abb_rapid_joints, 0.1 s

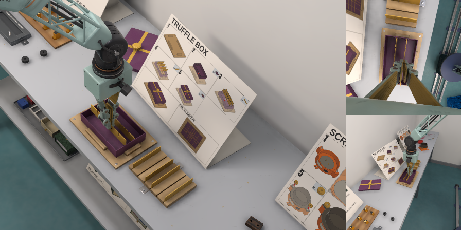R joints 11 49 90 0 41 -101, 875 -172 71, -1 0 -100, -100 0 1, 1. Torso joints 167. Camera 188 -1094 1491, 47 44 -77, 75 -66 8
MoveAbsJ [11.4,49.4,89.6,-0.5,41.4,-100.7], vmax, fine, tool0;
g_MoveTo 0.8;
Set_torso [166.8];

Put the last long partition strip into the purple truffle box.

MoveAbsJ [11.4,49.7,89.7,-0.5,40.9,-100.8], vmax, fine, tool0;
g_MoveTo 0.0;
